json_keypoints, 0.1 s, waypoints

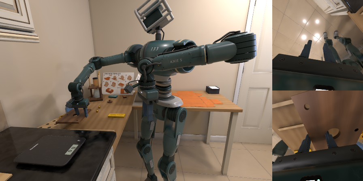R 511 -224 133, -12 -15 -98, 76 -65 1, 44. L 371 272 271, -1 0 -100, -35 -94 0, 37. Base. Camera 727 672 536, -58 -77 -28, -79 61 -3
{"right": {"points": [525.6, -206.2, 251.1, 486.7, -203.6, 133.2, 535.0, -245.3, 133.6]}, "left": {"points": [371.8, 271.8, 390.9, 361.0, 245.5, 270.9, 380.6, 298.9, 270.9]}, "base": [0.0, 0.0, 0.000]}

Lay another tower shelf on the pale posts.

{"right": {"points": [449.9, -321.7, 316.2, 414.2, -324.7, 198.5, 456.8, -357.5, 198.7]}, "left": {"points": [371.6, 272.4, 390.9, 361.2, 245.9, 270.9, 380.5, 299.4, 270.9]}, "base": [0.3, 0.4, 0.000]}
